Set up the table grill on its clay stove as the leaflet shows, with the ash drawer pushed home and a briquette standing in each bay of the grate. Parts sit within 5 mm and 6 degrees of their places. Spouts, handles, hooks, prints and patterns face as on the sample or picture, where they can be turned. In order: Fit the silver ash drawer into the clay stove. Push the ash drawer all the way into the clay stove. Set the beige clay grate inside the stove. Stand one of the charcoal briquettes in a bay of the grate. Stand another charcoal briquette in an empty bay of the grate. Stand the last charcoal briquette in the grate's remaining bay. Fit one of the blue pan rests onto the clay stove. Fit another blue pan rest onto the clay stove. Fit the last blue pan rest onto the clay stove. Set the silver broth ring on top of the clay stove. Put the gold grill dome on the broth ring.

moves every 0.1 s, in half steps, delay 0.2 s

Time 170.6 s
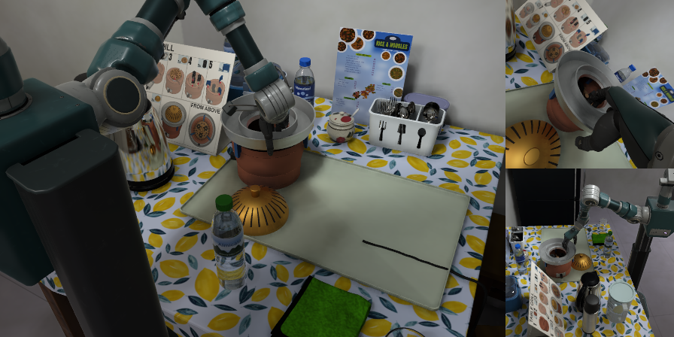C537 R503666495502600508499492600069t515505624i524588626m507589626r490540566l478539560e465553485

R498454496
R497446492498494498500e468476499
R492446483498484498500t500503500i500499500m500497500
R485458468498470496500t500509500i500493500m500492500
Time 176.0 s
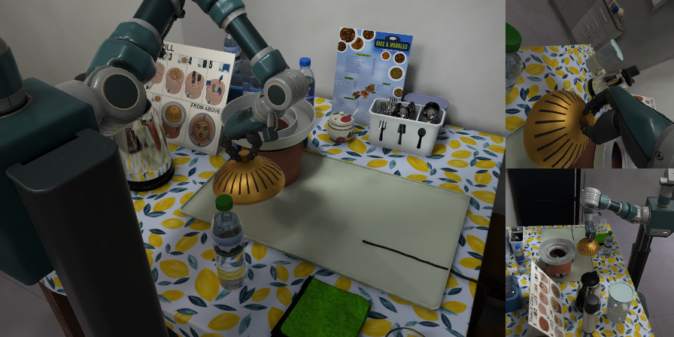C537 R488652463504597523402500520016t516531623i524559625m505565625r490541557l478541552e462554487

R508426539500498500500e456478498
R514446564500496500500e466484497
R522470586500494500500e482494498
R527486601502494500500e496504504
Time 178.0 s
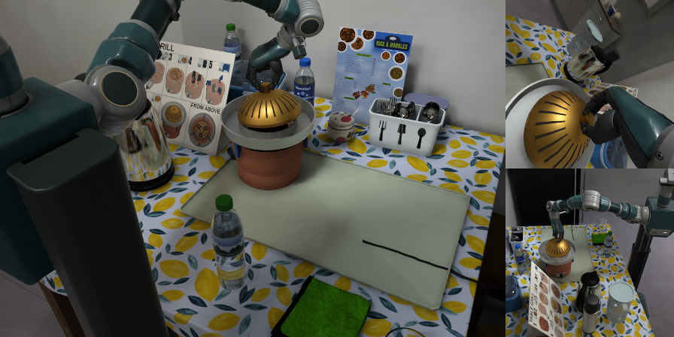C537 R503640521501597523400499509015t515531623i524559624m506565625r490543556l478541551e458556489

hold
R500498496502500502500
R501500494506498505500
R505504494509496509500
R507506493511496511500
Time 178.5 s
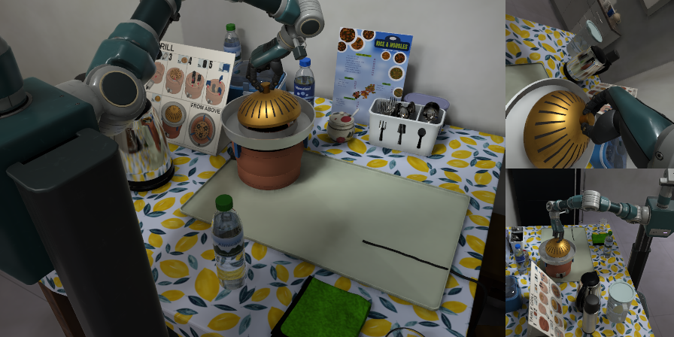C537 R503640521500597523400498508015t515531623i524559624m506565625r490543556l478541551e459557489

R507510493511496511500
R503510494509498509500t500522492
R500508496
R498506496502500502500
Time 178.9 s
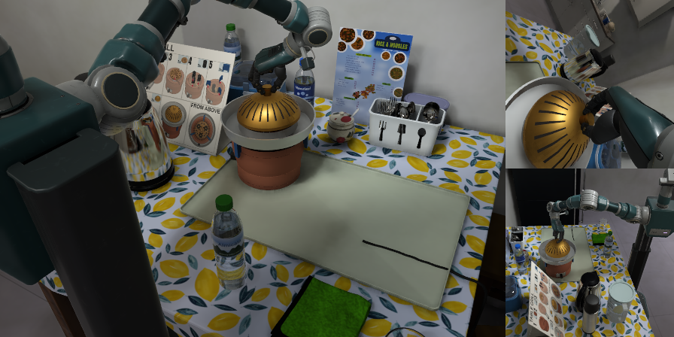C537 R504643521492595531401490505015t515531623i524559624m506565625r490543556l478541551e464558488

hold
R498498498
hold
hold
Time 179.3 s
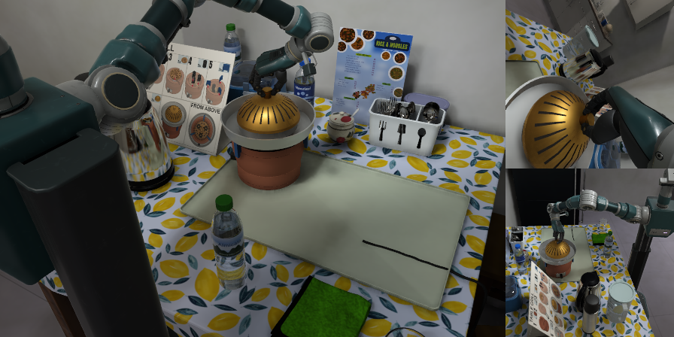C537 R504644521490594532401488505015t515531623i524558624m506565625r490543556l478541551e466560487

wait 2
R498498498502500500500
R498500498504502502500
R498504496504502502500t501522492i498490497m500484492
R500506496504502502500
R500508496t501517494i498492497m500488494
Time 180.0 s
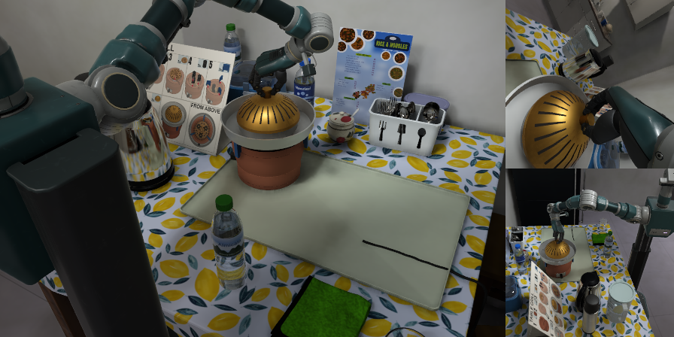C537 R504644521490594533401487505015t515531623i524558624m506565625r490543556l478541551e467560487

R498506496t500506499i499497499m499496499
R498502496t500499500i500501500m499500500
Ri500502500m499501500
Rt500499500i500502500m500502500
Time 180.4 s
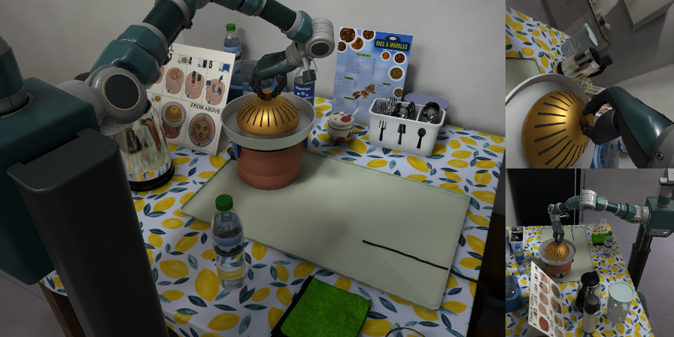C537 R504646521489593535401486506016t514530623i524558625m507565625r490543556l478541551e468560487

Rt500499500i500503500m500502500
Rt500495500i500508500m500506500r500499501l500499501
Rt501491500i500512500m500508499r500500503l501498503
Rt501493501m500506500r500499504l501498505
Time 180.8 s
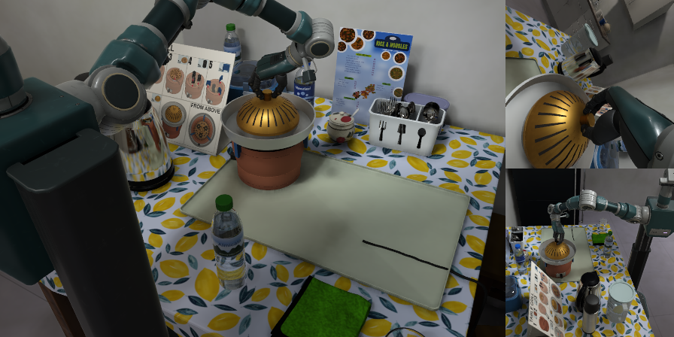C537 R504646521489593535401486506021t514528624i524562625m506568626r490543556l478541551e468561487

Rm500502500r500499503
Rr500497504
R498498498t500499500i500501501r500498504l500500502
R498492498
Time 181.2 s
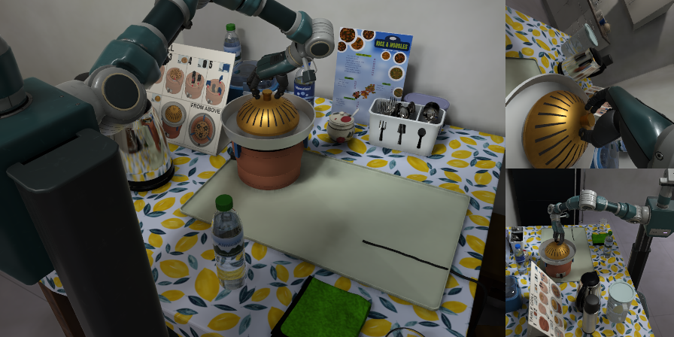C537 R504646521489593535401486506038t515520625i524573625m506574625r490542560l479539555e468561487

R500482500r500500502l500500502
R502470504500504500500r500500502
R505460513500508500500t500498500i500502500m501502500l500500502e494496501
R513454531502516500500t500493500i500508500m501508500e498498500
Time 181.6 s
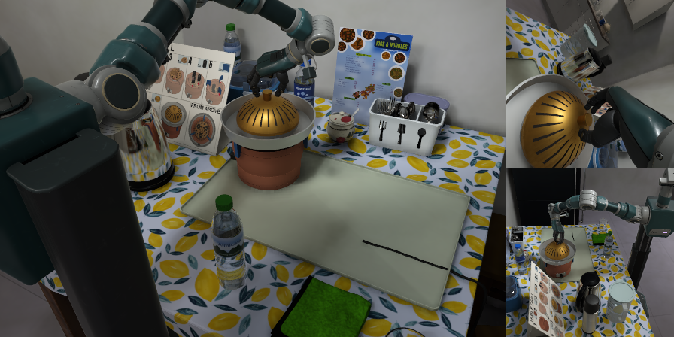C537 R504644521489593535401486506039t515520624i524573626m506574625r490540564l479539558e468560487

R521454552502524500500t500493500e506502497
R529458571500532500500m500505500e512508497
R536462584500538500500e516512498
R538466588500540500500e520516496
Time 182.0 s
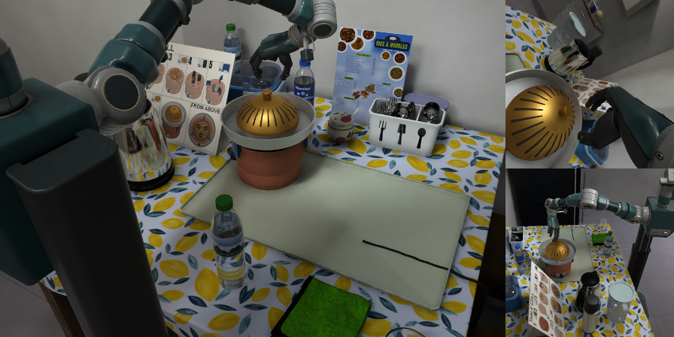C537 R508635531494593536403486520052t515514624i524580626m507581625r490540565l478539559e466558487

R536466588502542500500e520522500
R533468579502538498500
R528472567502532498500
R520480548502524500500
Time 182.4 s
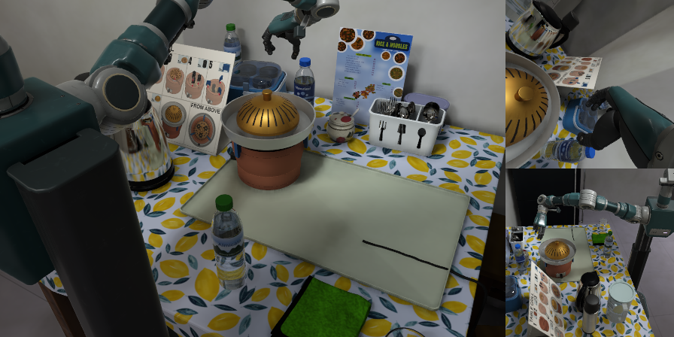C537 R517627550505593535413486548054t515513624i524581626m507581625r490540565l478539559e469560486

R511488529502516500500
R505494511
R500496500
hold
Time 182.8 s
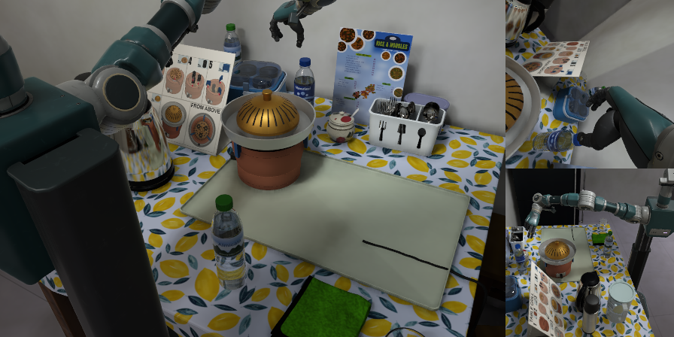C537 R521624560510593535422486561054t515513624i524581626m507581625r490540565l478539559e472563486

hold
R498500496
hold
hold
R501500494
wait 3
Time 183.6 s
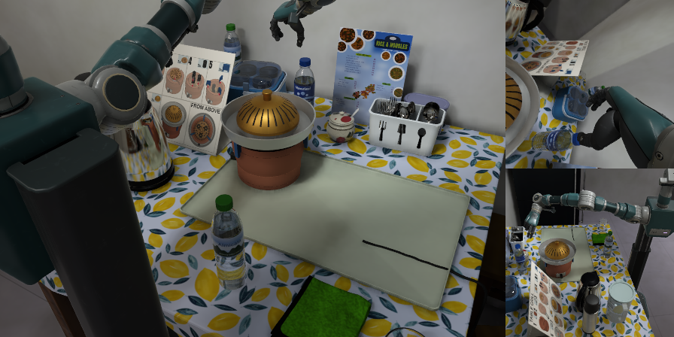C537 R521624560510593535422486561054t515513624i524581626m507581625r490540565l478539559e472563486

hold
hold
hold
hold
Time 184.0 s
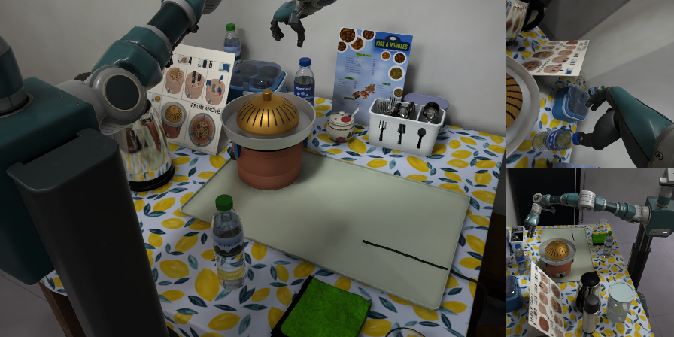C537 R521624560510593535422486561054t515513624i524581626m507581625r490540565l478539559e472563486

hold
hold
hold
hold
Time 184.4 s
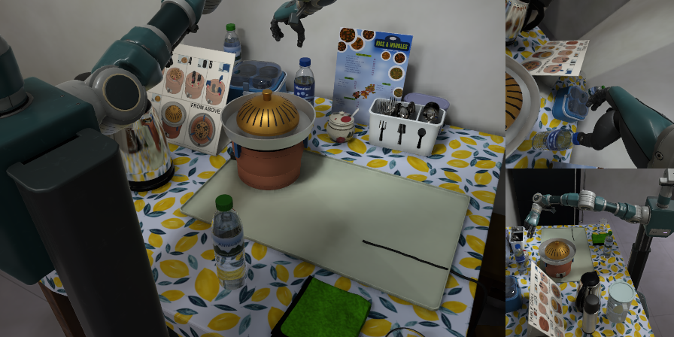C537 R521624560510593535422486561054t515513624i524581626m507581625r490540565l478539559e472563486

done
